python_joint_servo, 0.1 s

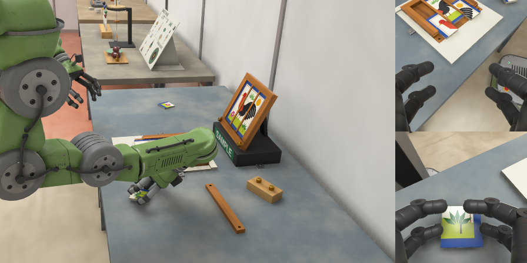R joints 5 -18 83 22 100 -151 31, 400 -85 825, -40 59 -71, 83 56 0, 17, tips 18 -22 128, 18 10 126, -18 31 132, -18 -31 132. L joints 40 1 85 12 107 -151 51, 494 337 945, 18 -69 -70, -97 -26 0, 70, tips 18 43 145, 18 -43 145, -18 -43 145, -18 42 146. Torso joints 668. Base. Camera -195 -890 1510, 64 63 -44, 72 -69 7
right.servo_j([0.084, -0.310, 1.449, 0.376, 1.738, -2.634, 0.537])
right.gripper.move(0.017)
right.move_thumb(0.018, -0.022, 0.128)
right.move_index(0.018, 0.010, 0.126)
right.move_middle(-0.018, 0.031, 0.132)
right.move_ring(-0.018, -0.031, 0.132)
left.servo_j([0.702, 0.025, 1.492, 0.205, 1.876, -2.642, 0.887])
left.gripper.move(0.070)
left.move_thumb(0.018, 0.043, 0.145)
left.move_index(0.018, -0.043, 0.145)
left.move_middle(-0.018, -0.043, 0.145)
left.move_ring(-0.018, 0.042, 0.146)
torso.move(0.668)
base.move(0.000, 0.000, 0.000)

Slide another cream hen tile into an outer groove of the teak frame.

right.servo_j([0.121, -0.402, 1.582, 0.375, 1.763, -2.623, 0.606])
right.gripper.move(0.037)
right.move_thumb(0.018, -0.027, 0.131)
right.move_index(0.018, 0.027, 0.131)
right.move_middle(-0.018, 0.026, 0.131)
right.move_ring(-0.018, -0.025, 0.130)
left.servo_j([0.703, 0.021, 1.496, 0.205, 1.877, -2.643, 0.888])
left.move_thumb(0.018, 0.043, 0.146)
